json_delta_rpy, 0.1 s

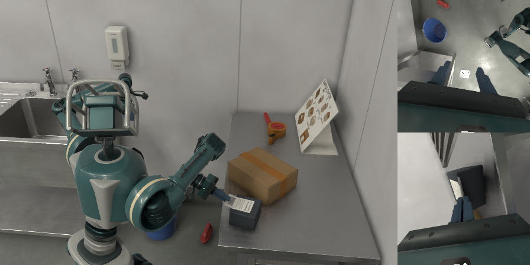R 454 -150 86, 40 -81 -43, -18 39 -90, 2. L 352 400 281, -1 1 -100, -79 -62 1, 61. Base. Camera -463 -1012 1174, 57 64 -52, 74 -67 -2

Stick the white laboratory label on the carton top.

{"right": {"position": {"x": -1.3, "y": 3.0, "z": 8.8}, "rotation": {"roll": 0.4, "pitch": 0.0, "yaw": 0.0}, "grip": 0.00}}
